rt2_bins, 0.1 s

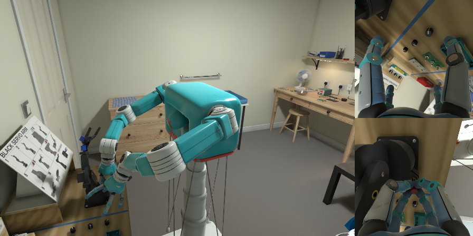R 494 -11 900, 15 -3 -99, -61 78 -11, 8, tips 0 -9 122, 9 0 123, 0 12 122, -12 0 122. L 517 144 934, 57 -6 -82, -82 10 -57, 126, tips 0 73 123, 73 0 123, 0 -73 123, -73 0 123. Base. Camera 504 897 1595, -37 -85 -38, -92 39 0

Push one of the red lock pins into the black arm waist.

0 128 129 129 128 128 128 255 128 128 128 128 128 128 128 128 128 128 128 128 128 128 128 128 128 128 0 128 128 128 128 128 128 128 128 128 128 128 128 128 128 128
